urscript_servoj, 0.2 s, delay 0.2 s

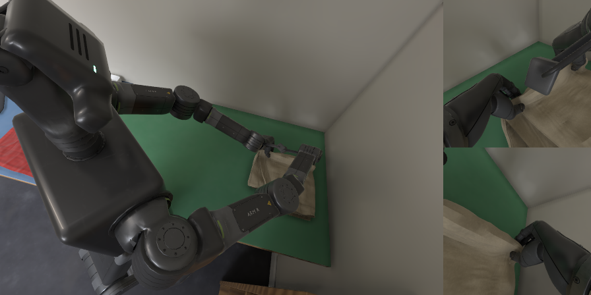R joints 66 12 -75 25 52 -33 -7, 714 -243 65, 16 -34 -93, 91 41 0, 10, tips 15 34 125, 21 59 125, 4 59 126, -13 59 121, -28 63 110. L joints 64 -4 -94 51 27 -56 111, 600 -96 66, 16 -34 -93, -91 -41 -1, 9, tips 16 -34 125, 21 -59 126, 4 -58 125, -13 -58 121, -28 -58 109. Torso joints 378. Base. Camera 32 -289 885, 41 36 -84, 77 -62 11
servoj([1.1458, 0.2178, -1.3009, 0.4447, 0.9040, -0.5685, -0.1163]) # right
rq_move(228) # right
set_thumb([0.015, 0.034, 0.125]) # right
set_index([0.021, 0.059, 0.125]) # right
set_middle([0.004, 0.059, 0.126]) # right
set_ring([-0.013, 0.059, 0.121]) # right
set_little([-0.028, 0.063, 0.110]) # right
servoj([1.1247, -0.0772, -1.6400, 0.8948, 0.4633, -0.9751, 1.9416]) # left
rq_move(230) # left
set_thumb([0.016, -0.034, 0.125]) # left
set_index([0.021, -0.059, 0.126]) # left
set_middle([0.004, -0.058, 0.125]) # left
set_ring([-0.013, -0.058, 0.121]) # left
set_little([-0.028, -0.058, 0.109]) # left
set_torso([0.378])
set_base([0.000, 0.000, 0.0000])

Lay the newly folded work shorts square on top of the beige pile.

servoj([1.1380, 0.2215, -1.2916, 0.4513, 0.8966, -0.5273, -0.0983]) # right
rq_move(195) # right
set_thumb([0.015, 0.026, 0.124]) # right
set_index([0.021, 0.065, 0.125]) # right
set_middle([0.004, 0.066, 0.125]) # right
set_ring([-0.013, 0.066, 0.121]) # right
set_little([-0.027, 0.068, 0.110]) # right
servoj([1.1247, -0.0879, -1.6533, 0.8804, 0.4234, -0.9777, 1.9598]) # left
rq_move(197) # left
set_thumb([0.014, -0.026, 0.124]) # left
set_index([0.021, -0.067, 0.124]) # left
set_middle([0.004, -0.066, 0.125]) # left
set_ring([-0.013, -0.066, 0.122]) # left
set_little([-0.028, -0.068, 0.109]) # left
set_base([0.000, 0.000, -0.0001])
